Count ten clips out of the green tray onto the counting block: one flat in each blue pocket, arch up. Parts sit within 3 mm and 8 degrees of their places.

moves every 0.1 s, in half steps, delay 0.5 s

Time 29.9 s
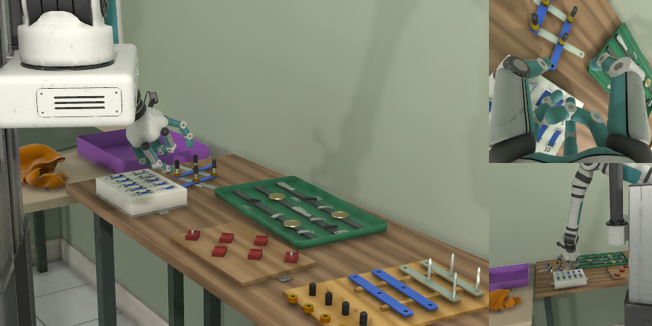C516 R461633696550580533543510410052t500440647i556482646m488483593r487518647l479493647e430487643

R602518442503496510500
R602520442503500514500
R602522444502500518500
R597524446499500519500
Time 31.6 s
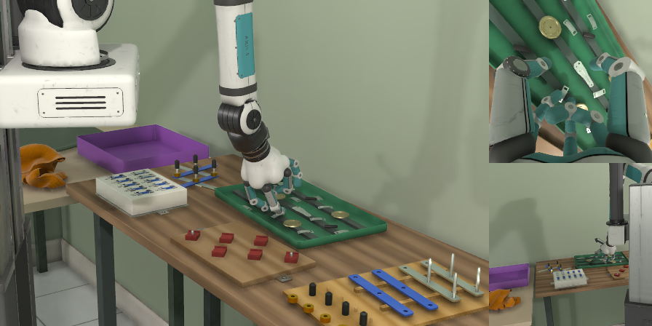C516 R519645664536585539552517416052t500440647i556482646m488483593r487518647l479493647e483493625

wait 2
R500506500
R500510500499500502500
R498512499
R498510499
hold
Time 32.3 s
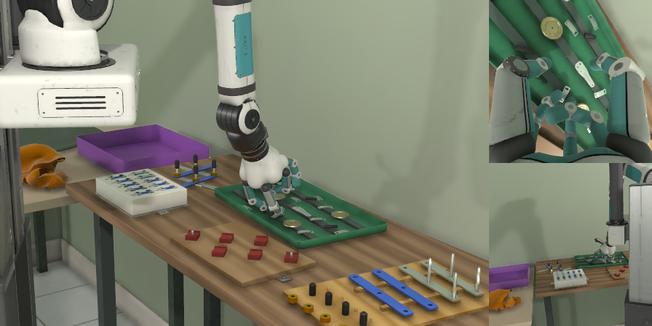C516 R518645664536585539552517416052t500440647i556482646m488483593r487518647l479493647e483493625

R498504499
hold
hold
R499502497r499500500l499500500
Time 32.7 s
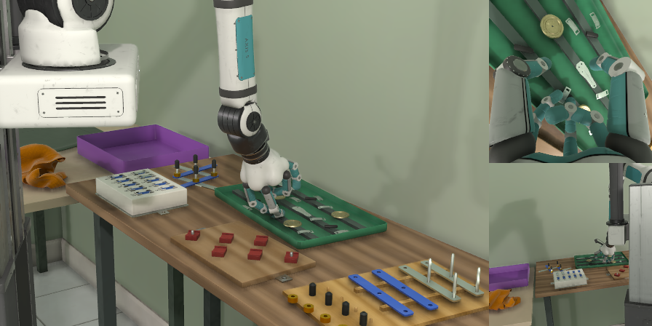C516 R518647664535585539552517416052t500440647i556482646m488483593r487518647l479493647e483494625

Rr498500500l498499500
Rr497501501
hold
Rr500498500l501501500
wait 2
Rr501499500l501501500
Rl501501500
Rr502499500l501500500
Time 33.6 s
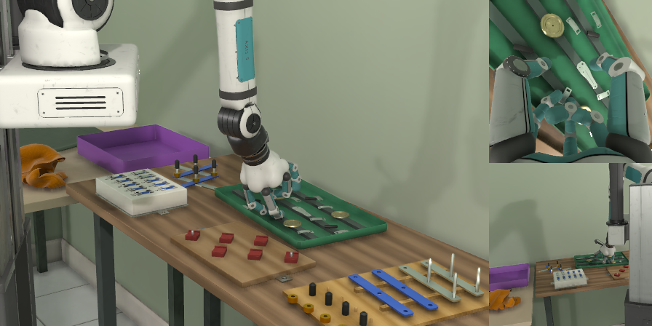C516 R518648665535585539552517416052t500440647i556482646m488483593r487517646l479493646e483495626

Rl502500500
hold
Rr501499500
Rr501499500l501501500
Rl501501500
Rr501499500
Rr500498500l501501500
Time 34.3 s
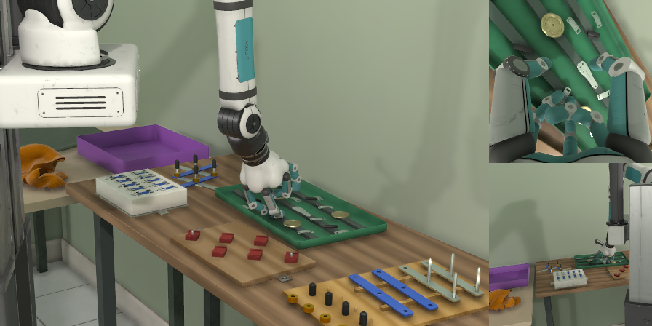C516 R518648665535585539552517416050t500440647i556482646m488483593r489515646l481494646e483495626

hold
Rl501501500
Rr499498500
hold
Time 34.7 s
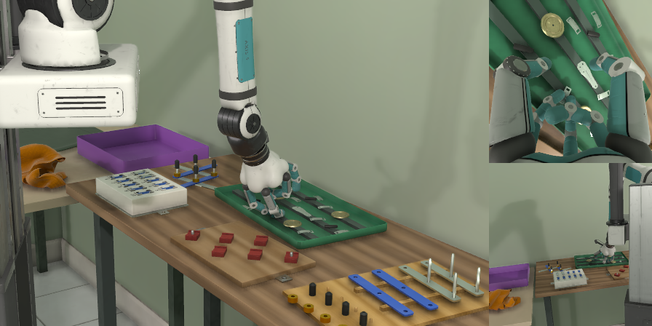C516 R518648665535585539552517416049t500440647i556482646m488483593r490514646l482494646e483495626

hold
R499492497l501502500
R494484498501500498500
R478468507502500494500
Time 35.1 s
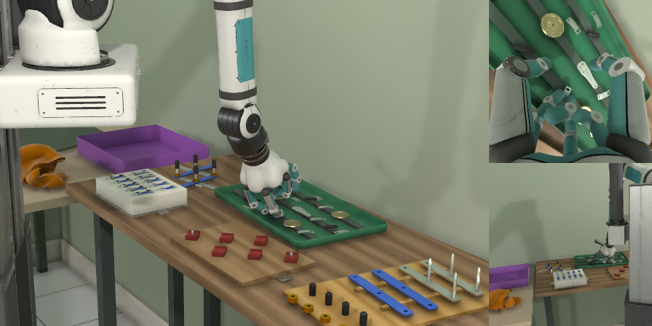C516 R518648665535585539552517416049t500440647i556482646m488483593r490514647l483494647e483495626

R458458516503502491500
R426458532505502487500
R401468544504502482500
R387478552501502481500
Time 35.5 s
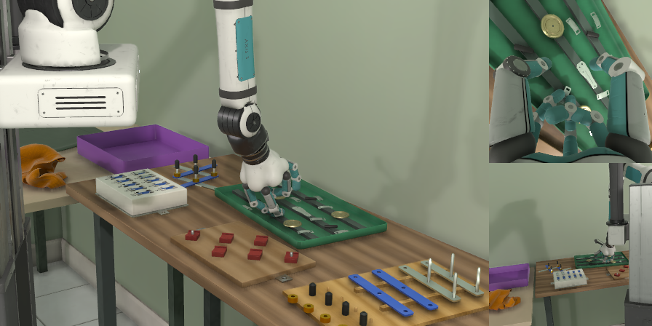C516 R518647665536585539552517416049t500440647i556482646m488483593r490514647l482494647e483495626

R384486553498502482500
R386490554497504490500
R387494552497508497500
R388496555498512506500
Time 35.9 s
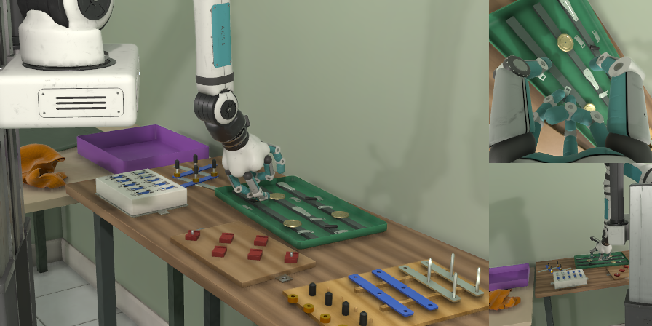C516 R504638671544580541552514416049t500440647i556482646m488483593r490514647l482494647e469488632

R387500557500516513500
R389502557502520518500
R393508554501522520500
R411512544502520518500
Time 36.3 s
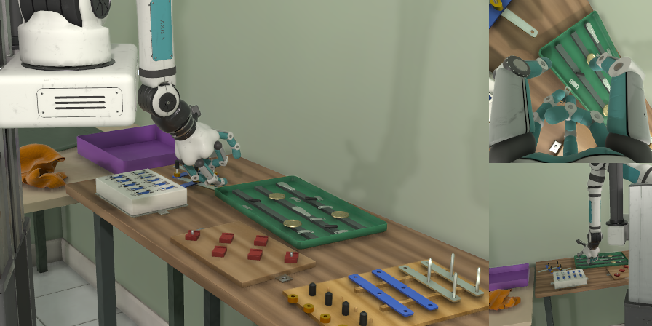C516 R480635683552577538550508414049t500440647i556482646m488483593r490514647l482494647e444487641

R435516532503514514500
R464514517502508507500
R487512506
hold
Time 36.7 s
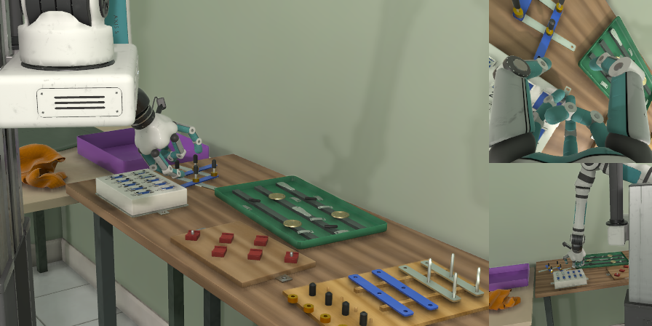C516 R456635695548582531537513408049t500440647i556482646m488483593r490514647l482494647e427488643

hold
hold
hold
R501502498
